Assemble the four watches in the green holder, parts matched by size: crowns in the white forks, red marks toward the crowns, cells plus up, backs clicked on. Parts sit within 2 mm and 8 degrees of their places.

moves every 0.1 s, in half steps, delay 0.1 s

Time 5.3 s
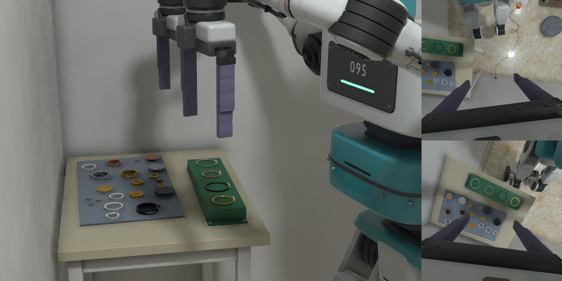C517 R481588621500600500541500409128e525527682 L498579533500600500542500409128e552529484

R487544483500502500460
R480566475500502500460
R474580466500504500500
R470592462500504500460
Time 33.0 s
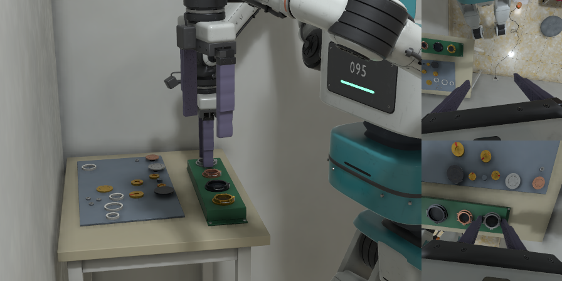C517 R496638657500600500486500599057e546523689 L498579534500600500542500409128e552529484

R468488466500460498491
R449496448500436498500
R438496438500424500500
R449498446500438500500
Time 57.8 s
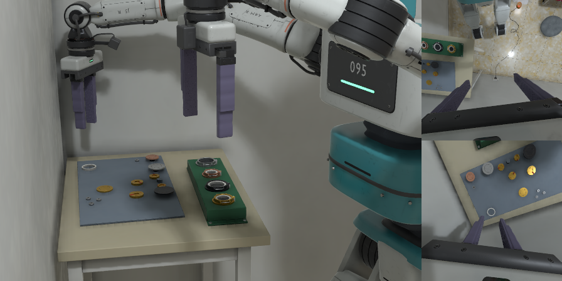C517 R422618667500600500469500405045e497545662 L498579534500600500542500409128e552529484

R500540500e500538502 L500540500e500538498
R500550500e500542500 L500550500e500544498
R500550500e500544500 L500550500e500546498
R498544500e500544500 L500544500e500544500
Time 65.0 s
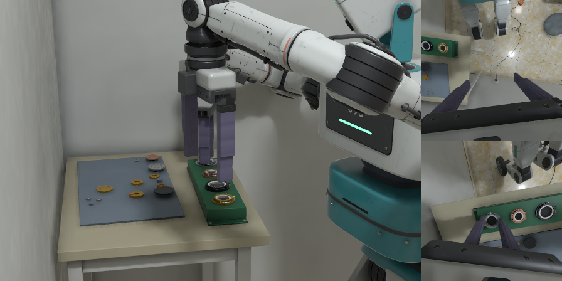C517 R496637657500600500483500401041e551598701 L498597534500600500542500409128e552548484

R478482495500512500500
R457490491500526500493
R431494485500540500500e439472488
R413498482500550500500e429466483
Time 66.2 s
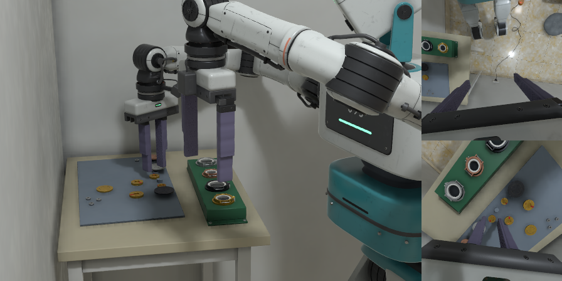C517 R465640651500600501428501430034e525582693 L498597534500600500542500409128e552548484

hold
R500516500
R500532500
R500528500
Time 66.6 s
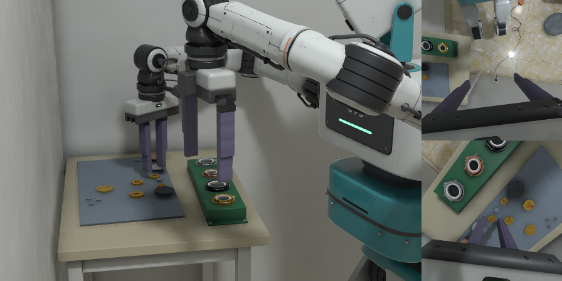C517 R465641651500600500429500430034e526582694 L498597533500600500542500409128e552548484

R500514500
hold
hold
R500500500500500500488
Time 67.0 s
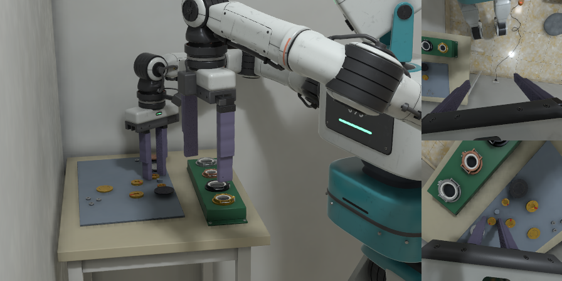C517 R465645651500600500429500430034e526583694 L498597534500600500542500409128e552548484

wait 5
R500500500500500500497
hold
hold
R500486500
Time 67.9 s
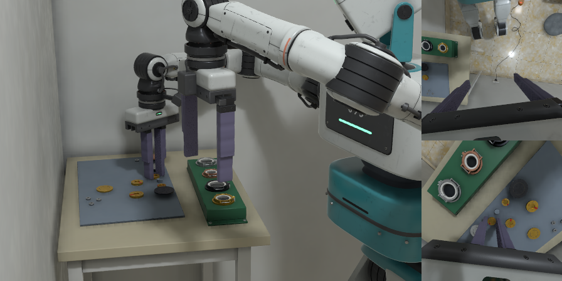C517 R465645651500600501429500430024e526583694 L498597533500600500542500409128e552548484

R502470498500502500500
R513460483500514500500
R526458466500530500500
R542462447500548500500
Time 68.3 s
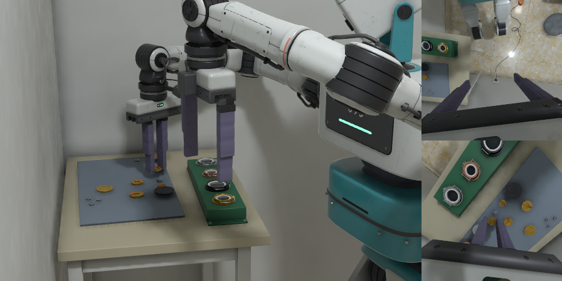C517 R467639648500600500423500436024e526582694 L498597534500600500542500409128e552548484

R553468433500560500500
R559478422500568498500
R564486416498576498500
R566494414498578500500
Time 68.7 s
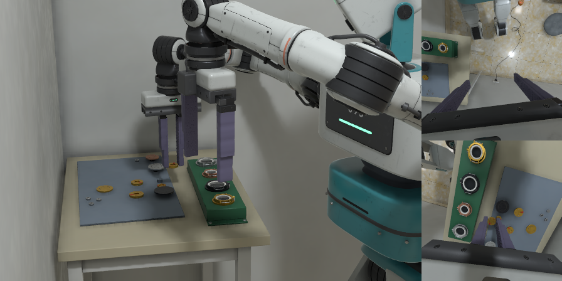C517 R479632632500600501402500478024e523579692 L498597534500600500542500409128e552548484

R566498412498578500500
R566500412498578498500
R566502414498576498500
R561502420498570500500
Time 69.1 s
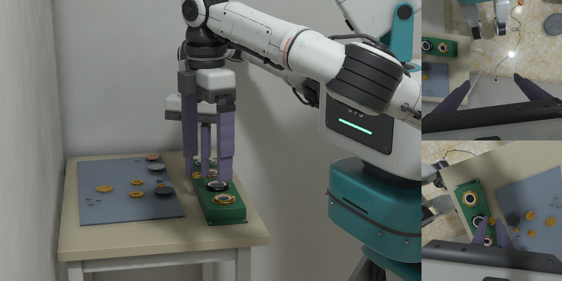C517 R493632614500600501407499536024e516570686 L498597533500600500542500409128e552548484

R555500430498564500500
R542500443498550498500e471462456
R531500458496536498500e480478467
R518500477496520500500
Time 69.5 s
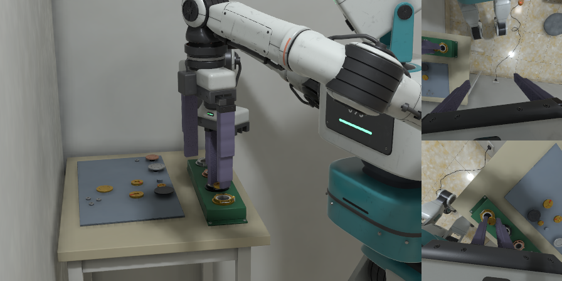C517 R504632600500600501431499572024e508559675 L498597533500600500542500409128e552548484

R505500492498506500500
hold
hold
hold
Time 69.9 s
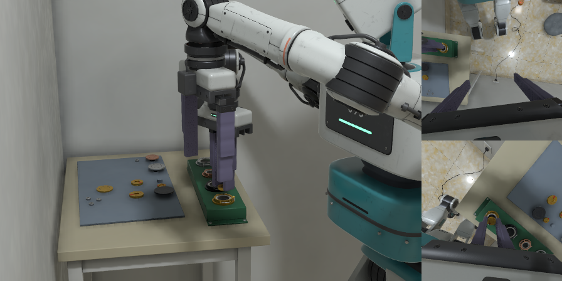C517 R506632598500600500435500576024e507557673 L498597534500600500542500409128e552548484

R500514500
R500528500500498500500
R500526500
R500516498
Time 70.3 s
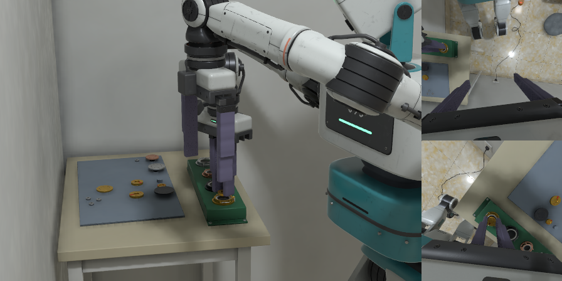C517 R505636598500600500434500575024e507558673 L498597534500600500542500409128e552548484

R500508500
R500504500500500500506
hold
hold
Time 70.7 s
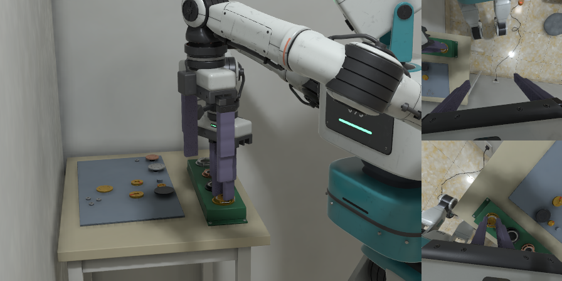C517 R505637598500600500434500575024e506558672 L498597534500600500542500409128e552548484

hold
hold
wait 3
R500490500
R498482504500498500500
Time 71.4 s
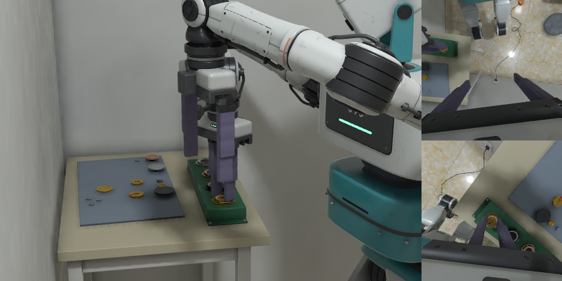C517 R506637598500600500434500575030e506558672 L498597533500600500542500409128e552548484

R485484515500486500500
R468490528500472500507
R449494543500456500500
R436496554500442500500e523544540
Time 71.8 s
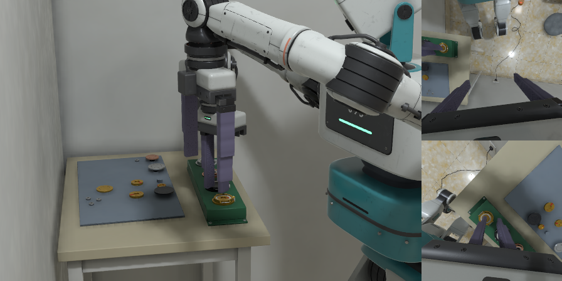C517 R500634602500600500423501564030e509560676 L498597533500600500542500409128e552548484

R426498563500432500500
R421500569502428500500
R419502571502426502500
R417506569500426502500
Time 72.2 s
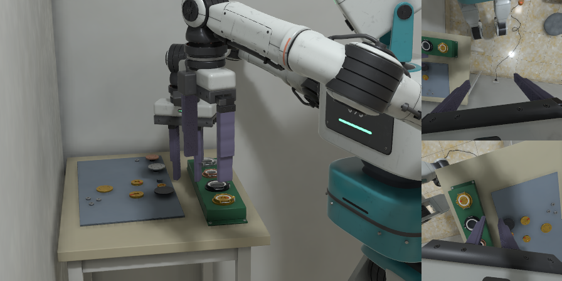C517 R484634616501600500402501518037e514569684 L498597534500600500542500409128e552548484

R417512569500426502500
R419518569502426502500
R426520563502430502500
R432520556502438502500
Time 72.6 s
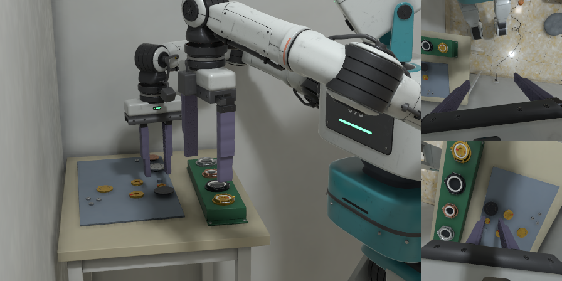C517 R466637632501600499407501463037e517573687 L498597534500600500542500409128e552548484

R445516544502452502500e494488494
R460510531502466502500e494488494
R479504517500482502500e496494496
R494502504500494502500
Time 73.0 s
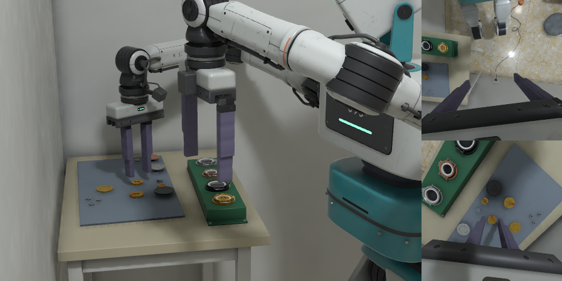C517 R456640641501600500424501435037e516571686 L498597533500600500542500409128e552547484

hold
hold
hold
R500518500
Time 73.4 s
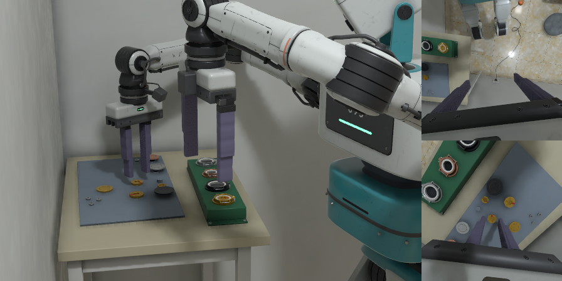C517 R455640641500600500425500434037e516571686 L498597533500600500542500409128e552548484

R498534500
R500528500
R500512500
R500506500
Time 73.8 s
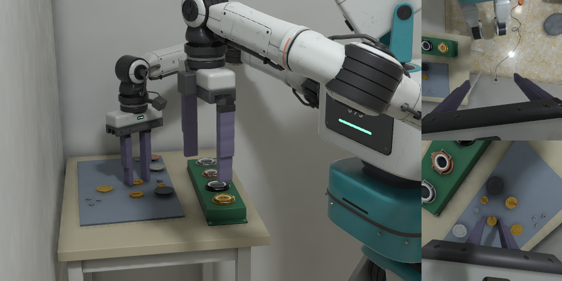C517 R455645641500600500425500434037e515572686 L498597534500600500542500409128e552548484

hold
hold
R500498500500500500488
hold
R500500500
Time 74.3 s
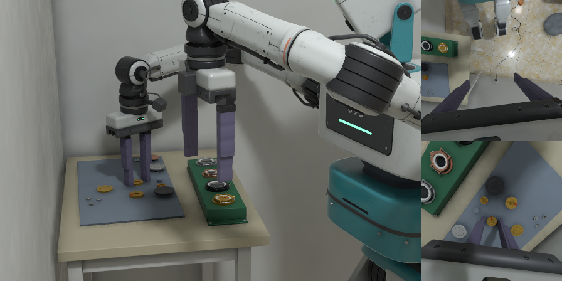C517 R455645641500600500425500434037e515572686 L498597533500600500542500409128e552548484

hold
hold
hold
hold
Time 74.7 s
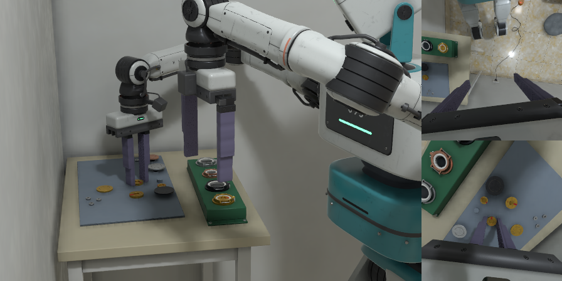C517 R455645641500600500425500434028e515572686 L498597533500600500542500409128e552548484

hold
R500484500
R504468502500498500500
R520460507500488500500
R541460515500476500500
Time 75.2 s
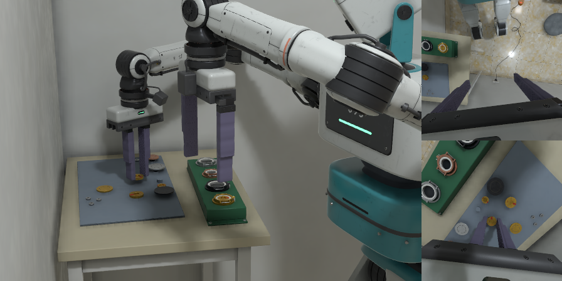C517 R456641641500600500426500433028e516571686 L498597533500600500542500409128e552548484

R564462526500462500500
R582468534500452498500
R596478538502446498500
R600486539502442498500e564590526
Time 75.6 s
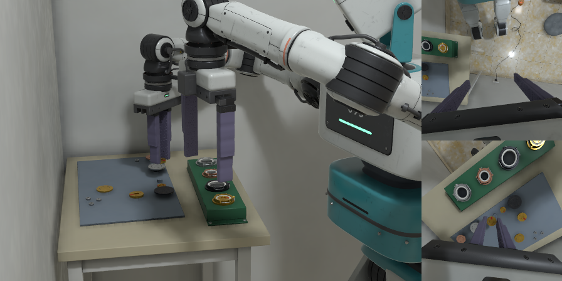C517 R471633647499600500450499414028e526581694 L498597534500600500542500409128e552548484

R590496534500448498500e563568518
R578500531500456498500e563532516
R566500527502462496500e563506520
R555500522502468496500e549498513
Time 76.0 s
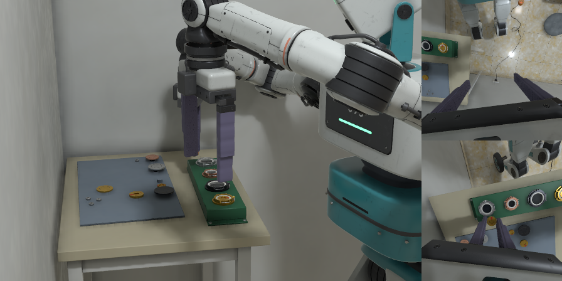C517 R490632655499600499485499401028e541597698 L498597534500600500542500409128e552547484

R535500514502480498500e534498508
Re512496503
hold
R500500500500500498500
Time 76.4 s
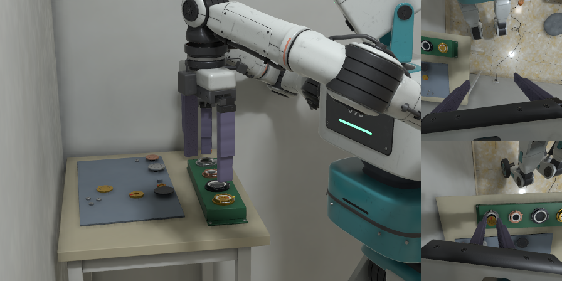C517 R496632657499600500497500400028e549597701 L498597533500600500542500409128e552548484

hold
hold
R500504500
R500516500
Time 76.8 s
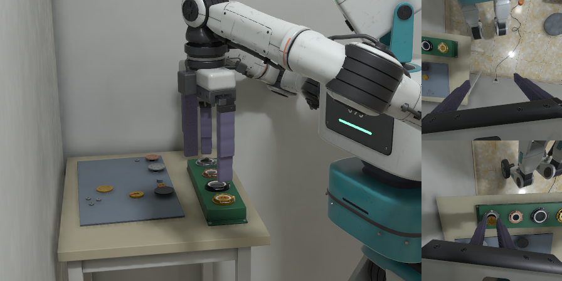C517 R496632657500600500497500400028e548597700 L498597533500600500542500409128e552548484

R500526500
R500524500
R500516500
R500508500
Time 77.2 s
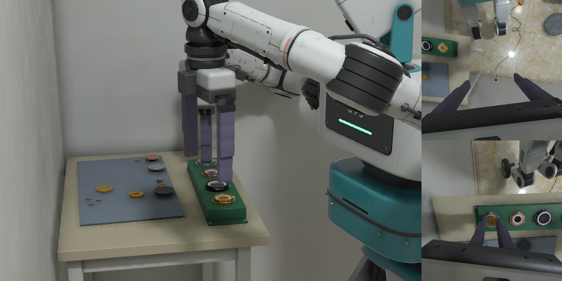C517 R496637657500600501497501400028e550598701 L498597534500600500542500409128e552548484

R500504500500498500507
R500502500
hold
hold
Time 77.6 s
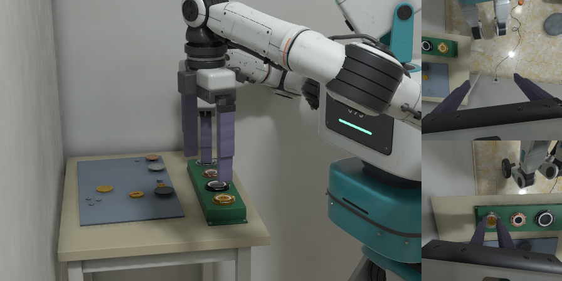C517 R496637657500600501498501400028e550598701 L498597533500600500542500409128e552548484

hold
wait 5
R500490500
R496480498498504500500
R481482485498516500500
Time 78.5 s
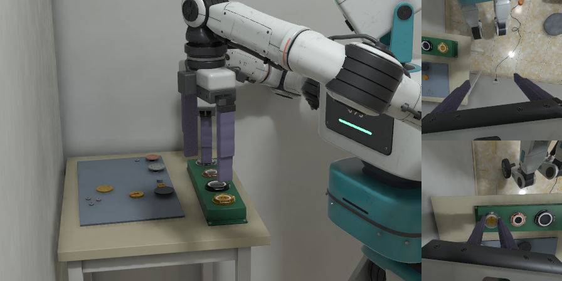C517 R496637657500600501498501400035e550598701 L498597534500600500542500409128e552548484

R464490468500530500495
R443496450502546500500e429464487
R428498439500558500500e412452474
R422506435500560502500
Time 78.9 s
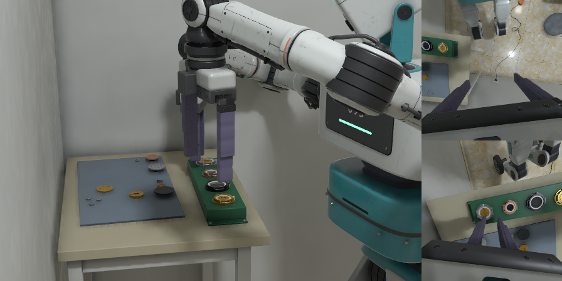C517 R489634650500600500476500403030e539592699 L498597534500600500542500409128e552548484

R426520437500558502500
R441528450498548502500
R456530463498536502500e466462476
R477520480498520502500
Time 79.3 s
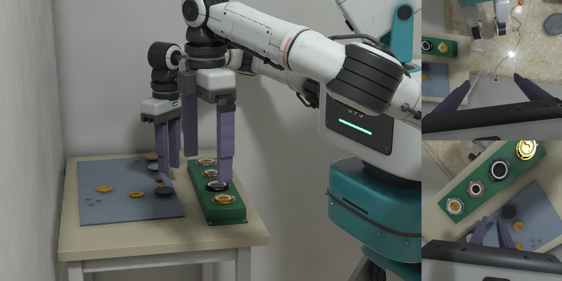C517 R473637637501600501438501422030e523580692 L498597533500600500542500409128e552548484

R492506493
R500502500
hold
hold
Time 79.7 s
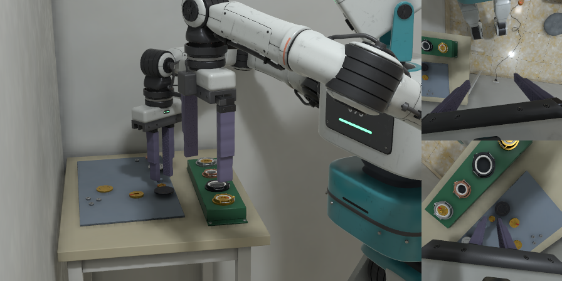C517 R470640635500600500431500428030e521577690 L498597534500600500542500409128e552547484

R500516500
R500532500
R500528500
R500514500
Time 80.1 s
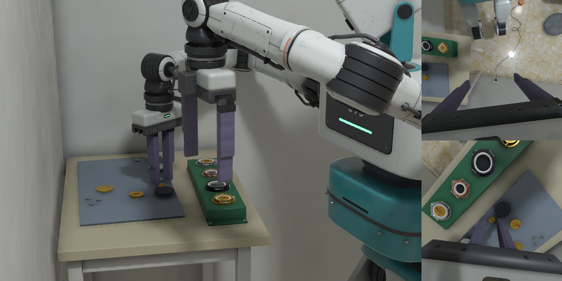C517 R470643635500600500431500427030e521577690 L498597533500600500542500409128e552547484

hold
R500502500
R500500500500500500487
R500500500
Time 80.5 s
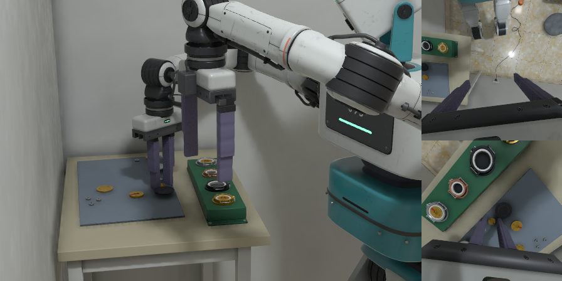C517 R470645635500600500431500427030e521578690 L498597533500600500542500409128e552547484

hold
hold
hold
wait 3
R500484500
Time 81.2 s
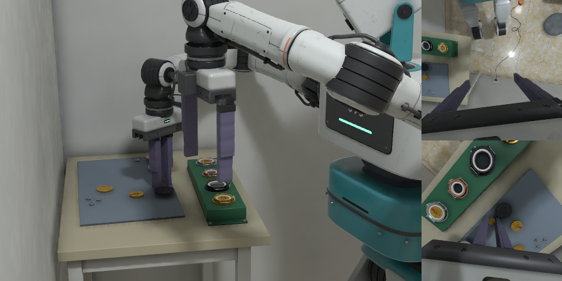C517 R470645635500600500431500427020e521578690 L498597533500600500542500409128e552547484

R502468500500504500500
R508460501500520500500
R514460501500540500500
R522464501500564498500
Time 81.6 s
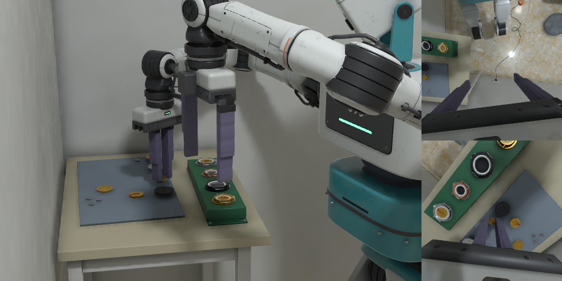C517 R471640635500600500427499432020e521577691 L498597533500600500542500409128e552547484

R528468502500584498500
R532478504502596500500
R534486504502602500500
R534494502500606500500
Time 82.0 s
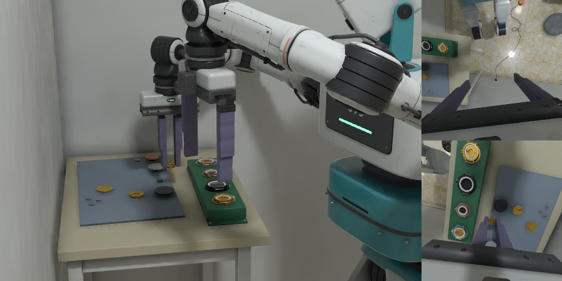C517 R477633635499600500401500486020e524579692 L498597533500600500542500409128e552547484

R534498502498606498500
R534500504500606498500
R534502504500606500500
R536502504500606500500
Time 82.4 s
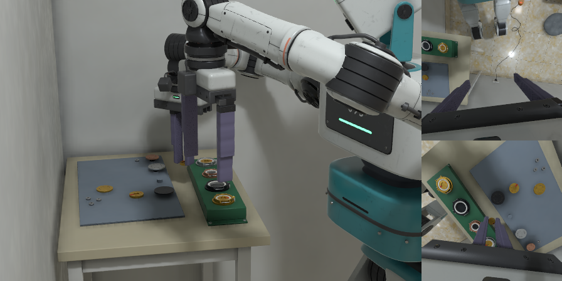C517 R484632636500600500422500562020e527583694 L498597534500600500542500409128e552547484

R536500502500606500500
R534500502500606498500
R534500504500606498500
R532500504500598500500
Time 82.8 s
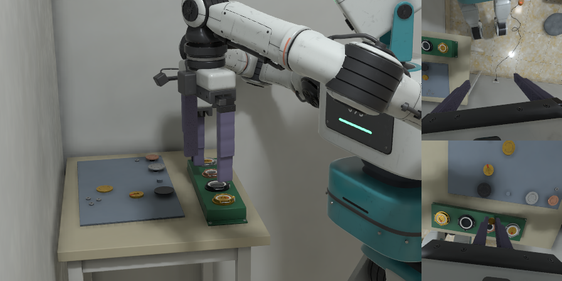C517 R492632637500600500491500600020e531590696 L498597533500600500542500409128e552547484

R528500502500586500500e512512503
R522500501500568498500e510500503
R516500501500550498500e508500503
R508500501500526500500e504502500
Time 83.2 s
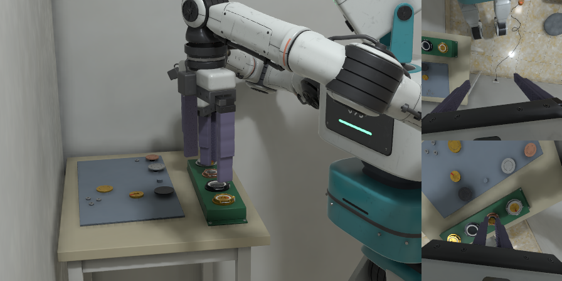C517 R498632637500600500553500584020e534593697 L498597533500600500542500409128e552548484

Re500504500
hold
hold
R500498500500502500500
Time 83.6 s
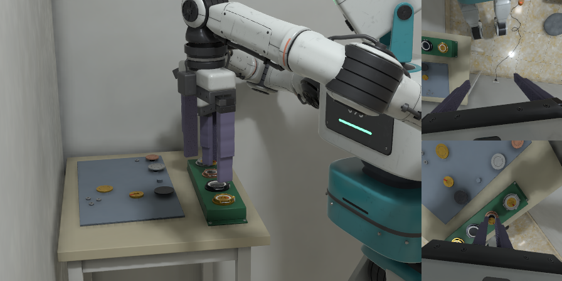C517 R499632637500600500563500578020e535594697 L498597533500600500542500409128e552548484

hold
hold
hold
R500516500
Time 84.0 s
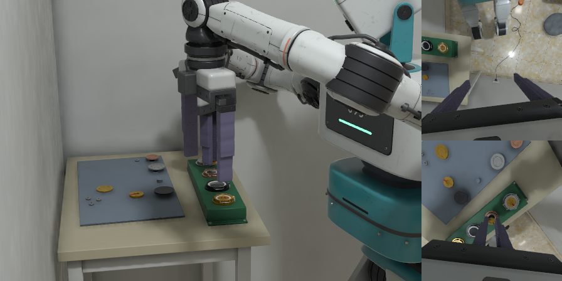C517 R499632637500600500564500577020e535594697 L498597533500600500542500409128e552548484

R500528500
R500526500
R500516500500502500500
R500508500
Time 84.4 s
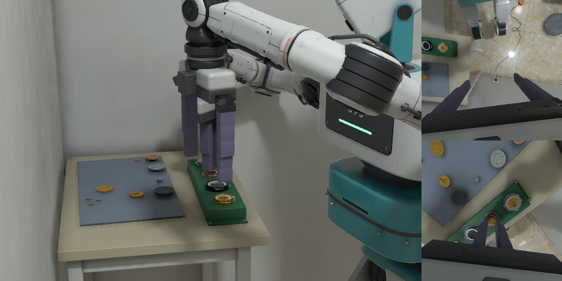C517 R499637638500600500564500577020e536595697 L498597534500600500542500409128e552548484

R498504500500500500510
R500502500500500500506
R500500500
hold
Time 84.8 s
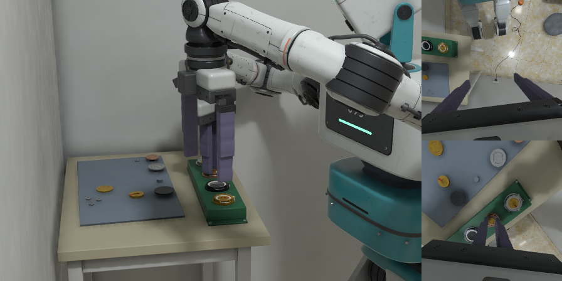C517 R499637637500600500564500577026e537596697 L498597533500600500542500409128e552548484

hold
hold
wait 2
R500490500
R496480500
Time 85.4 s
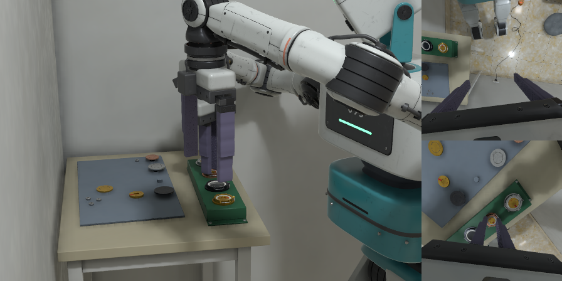C517 R499637637500600500564500577026e537596697 L498597533500600500542500409128e552548484

R478482493
R457490483500500500515
R433494475
R416498468
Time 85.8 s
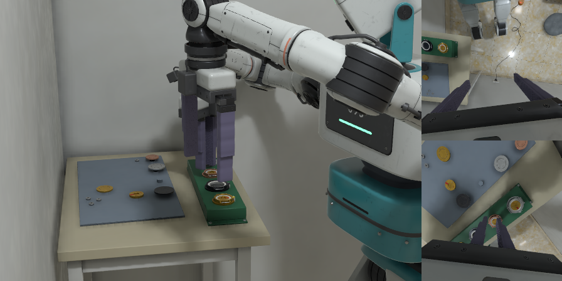C517 R494634636500600500564500577026e532590696 L498597534500600500542500409128e552548484

R402504463
R394510461
R400518463
R412524468e445460446
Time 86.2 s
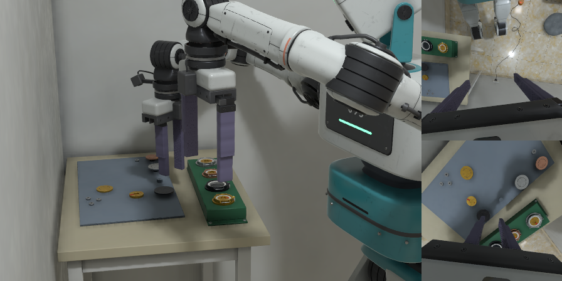C517 R474635628501600500564499577041e518571688 L498597533500600500542500409128e552548484

R430524475
R449522481
R473512490
hold
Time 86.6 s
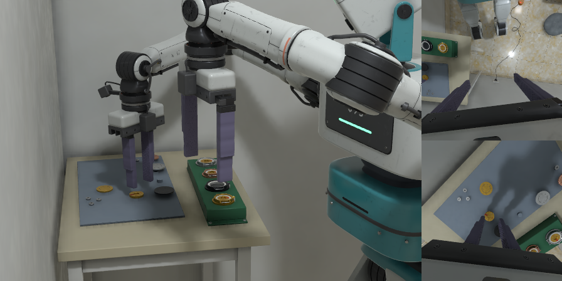C517 R458640622501600500564499577041e508564677 L498597534500600500542500409128e552547484

R500500500
hold
hold
R500516500
